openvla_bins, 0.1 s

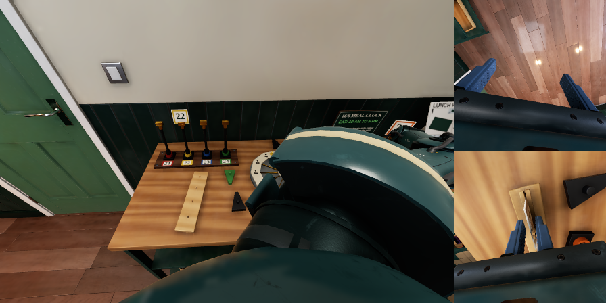R 602 107 651, -1 76 65, -4 -65 76, 19. L -473 396 -29, -1 77 64, -50 55 -66, 110. Base. Head -53 40. Camera 570, 0 -77 -64

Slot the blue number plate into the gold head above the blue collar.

128 128 128 128 128 128 0 128 128 128 128 128 128 255 128 128 128 128 128
